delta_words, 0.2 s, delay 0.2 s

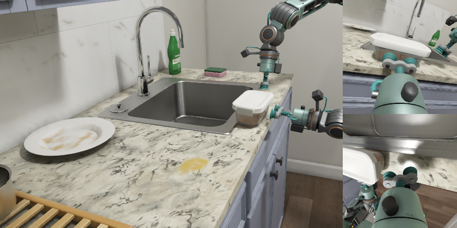R 309 369 1122, -19 94 -27, 13 30 95, 40. L 297 392 958, -86 -7 51, 51 1 86, 40. Camera 1340, -3 37 93, 100 7 0

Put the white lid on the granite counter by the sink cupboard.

R left 13 up 52 near 27 tipaway 4 ccw 1 tipright 2 L near 1
